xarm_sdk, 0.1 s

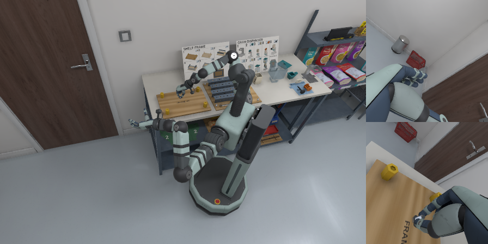R 494 -75 933, 0 0 -100, 93 37 0, 0, tips 13 31 104, 14 47 105, 6 36 58, -8 35 51. L 464 398 1180, 92 -38 -5, -34 -88 34, 81, tips 13 10 103, 18 -89 104, 3 -89 105, -11 -90 102. Base. Camera -136 939 2081, 32 -55 -77, -84 -55 4
right.set_servo_cartesian([494.4, -74.6, 932.7, -179.9, -0.3, 111.8])
right.set_gripper_position(0)
right.move_thumb(12.9, 30.7, 104.2)
right.move_index(13.6, 46.8, 105.5)
right.move_middle(5.6, 36.5, 58.1)
right.move_ring(-8.4, 35.0, 51.1)
left.set_servo_cartesian([463.6, 397.6, 1180.3, 97.8, -70.1, 60.5])
left.set_gripper_position(850)
left.move_thumb(12.6, 10.3, 103.3)
left.move_index(17.7, -89.0, 104.3)
left.move_middle(3.4, -89.5, 105.3)
left.move_ring(-10.6, -90.1, 102.1)
base.move(0.0, 0.0, 0.0)

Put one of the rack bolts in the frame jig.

right.set_servo_cartesian([493.8, -75.1, 933.1, -180.0, -0.4, 111.8])
right.move_thumb(13.6, 36.1, 102.7)
right.move_index(14.4, 41.6, 103.8)
right.move_middle(5.6, 36.4, 58.7)
right.move_ring(-8.4, 34.5, 51.4)
left.set_servo_cartesian([463.2, 396.7, 1180.8, 97.9, -70.2, 60.4])
base.move(6.8, 17.4, 4.7)
